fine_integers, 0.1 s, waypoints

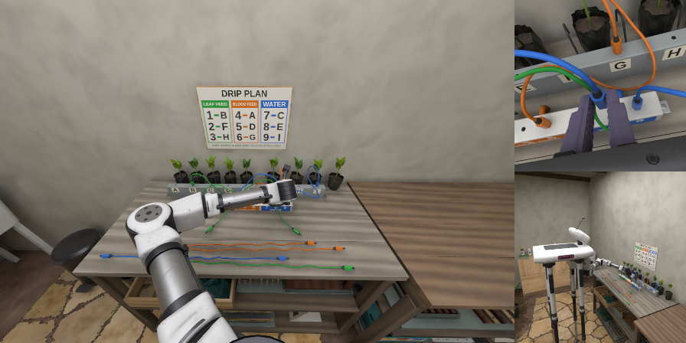R 839 -88 937, 76 0 -65, -1 -100 -1, 15. Base. Head 0 34. Camera 259 0 1435, 82 0 -57, 0 -100 0
83941,-8793,93684,-28477,275,-13195,1479,0,0,0,15,6006

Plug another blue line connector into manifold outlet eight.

84872,-8812,89107,-28466,303,-13286,0,6,-23,-3,34,6021
